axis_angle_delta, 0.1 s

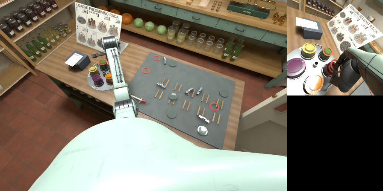R 761 3 103, -14 2 -99, 99 -2 -14, 0, tips 23 45 128, 25 66 130, 8 53 78, -13 50 70. Head -17 60. Camera 94 -19 796, 48 -14 -87, -29 -96 0

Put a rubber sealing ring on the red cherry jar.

position: 0.2 0.0 -1.2; rotation: -0.04 -1.00 0.00 2.1; thumb: 0.1 0.3 -0.2; index: 0.1 -0.4 -0.2; middle: 0.0 0.0 0.0; ring: 0.0 0.0 0.0
